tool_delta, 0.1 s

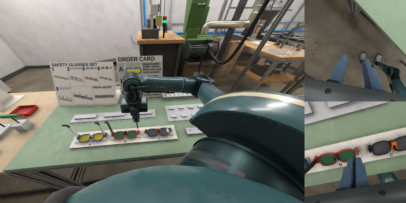R -78 404 316, -2 100 -2, 100 2 9, 5. L -525 393 43, 0 100 1, 82 0 57, 32. Base. Head -40 42. Camera 525, 0 67 74, 100 0 0

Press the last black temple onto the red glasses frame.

R491501506500500500495 L500500500 B500500500
